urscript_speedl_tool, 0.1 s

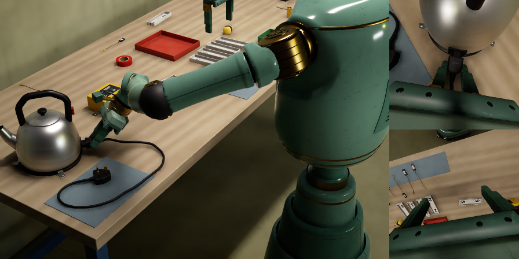R 60 741 1789, 0 100 0, -57 0 -82, 110. L -321 967 1460, -63 76 -17, -24 1 97, 27. Base. Camera 1006, -1 54 84, 100 2 0

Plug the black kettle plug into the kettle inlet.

speedl(in_tool([0.000, 0.000, 0.000, 0.00, 0.00, 0.00]), a=5) # right
rq_move(0) # right
speedl(in_tool([0.028, -0.001, 0.024, 0.00, 0.00, 0.00]), a=5) # left
rq_move(255) # left
set_base([0.000, 0.000, 0.00])
